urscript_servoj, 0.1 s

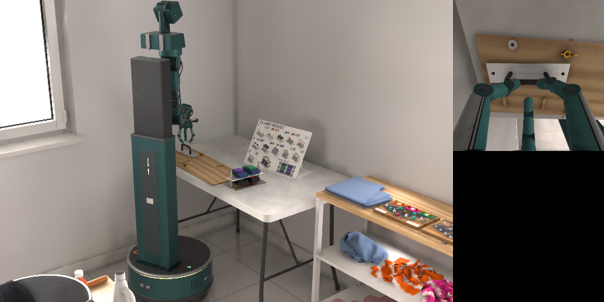R joints -20 4 89 14 -56 158, 442 153 100, 0 0 -100, -79 -62 0, 34, tips 0 -25 152, 22 13 153, -22 13 152. Torso joints 793. Base. Camera -2678 -1930 1288, 82 47 -32, 49 -87 0
servoj([-0.3428, 0.0768, 1.5558, 0.2492, -0.9717, 2.7510])
rq_move(196)
set_thumb([0.000, -0.025, 0.152])
set_index([0.022, 0.013, 0.153])
set_middle([-0.022, 0.013, 0.152])
set_torso([0.793])
set_base([0.000, 0.000, 0.0000])

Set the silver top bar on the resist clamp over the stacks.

servoj([-0.3407, 0.0789, 1.5397, 0.2544, -0.9587, 2.7431])
set_index([0.022, 0.013, 0.152])
set_base([0.000, 0.000, 0.0001])
